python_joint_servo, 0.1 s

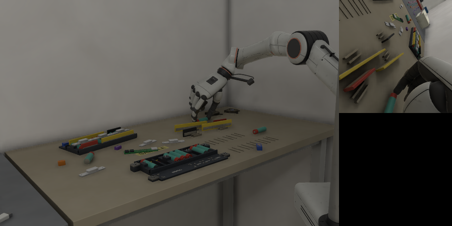R joints -23 50 51 17 92 -154, 673 435 825, 26 27 -93, -68 73 2, 40, tips 21 23 177, 21 106 178, 9 62 105, -14 57 93, -30 55 84. Torso joints 334. Base. Camera -748 472 1149, 98 7 -21, 6 -100 -3
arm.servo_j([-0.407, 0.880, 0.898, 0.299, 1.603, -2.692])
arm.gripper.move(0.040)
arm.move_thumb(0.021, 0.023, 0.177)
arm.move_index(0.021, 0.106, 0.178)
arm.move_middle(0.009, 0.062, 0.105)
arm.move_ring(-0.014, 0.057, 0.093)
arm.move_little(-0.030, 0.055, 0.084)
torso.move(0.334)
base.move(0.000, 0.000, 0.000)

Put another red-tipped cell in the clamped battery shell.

arm.servo_j([-0.407, 0.877, 0.894, 0.296, 1.610, -2.689])
arm.gripper.move(0.023)
arm.move_thumb(0.021, 0.033, 0.176)
arm.move_index(0.022, 0.096, 0.177)
arm.move_middle(0.009, 0.061, 0.100)
arm.move_ring(-0.014, 0.057, 0.090)
arm.move_little(-0.030, 0.056, 0.081)
